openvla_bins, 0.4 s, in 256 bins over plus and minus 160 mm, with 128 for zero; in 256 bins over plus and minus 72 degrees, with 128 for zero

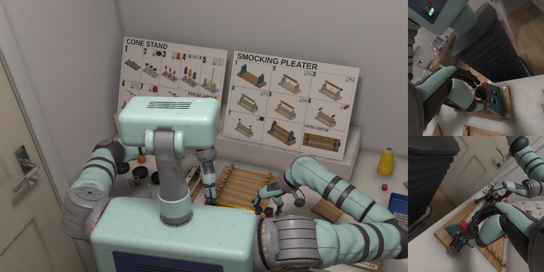R 190 221 1432, 9 77 63, -95 -12 29, 38, tips 12 14 105, 20 65 105, 6 65 105. L 17 182 1503, 9 78 62, -21 -60 78, 39, tips 13 -14 104, 20 -65 105, 5 -65 105. Base. Camera 1998, -9 -77 -63

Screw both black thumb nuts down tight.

128 128 128 128 128 128 122 128 128 128 128 128 128 128 128 128 127 129 125 128 128 128 123 128 128 128 128 128 128 128 128 128 128 128 128
